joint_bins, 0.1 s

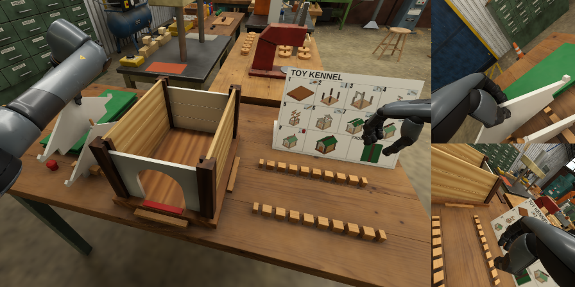R joints 61 123 -59 128 116 -44 -4, 482 -375 242, 0 0 -100, 90 43 0, 23, tips 16 27 124, 25 67 125, 6 66 124, -14 66 121. L joints 67 48 -44 56 34 -98 85, 717 454 215, 0 0 -100, -25 -97 0, 3, tips 17 -36 123, 24 -57 125, 6 -56 124, -13 -55 121. Torso joints 628. Base. Head 0 43. Camera 134 0 568, 73 0 -68, 0 -100 0

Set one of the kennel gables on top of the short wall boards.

127 126 128 127 127 127 129 61 128 128 128 128 128 128 128 128 128 128 128 128 130 126 127 124 128 130 127 0 128 128 128 128 128 128 128 128 128 128 128 128 128 131 128 129 128 128
